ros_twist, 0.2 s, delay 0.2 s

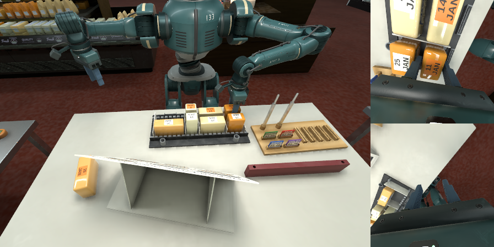R 299 -423 231, 0 1 -100, -66 -75 -1, 49. L 363 154 86, 0 0 -100, -100 1 0, 50. Base. Camera 917 -82 595, -69 2 -73, 5 100 -2

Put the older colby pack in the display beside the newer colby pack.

right_twist: {linear: {x: 0.000, y: 0.000, z: 0.000}, angular: {x: 0.00, y: 0.00, z: 0.00}}
right_gripper: {position: 0.049}
left_twist: {linear: {x: 0.001, y: 0.001, z: 0.040}, angular: {x: 0.00, y: 0.00, z: 0.00}}
left_gripper: {position: 0.049}
cmd_vel: {linear: {x: 0.000, y: 0.000}, angular: {z: 0.00}}
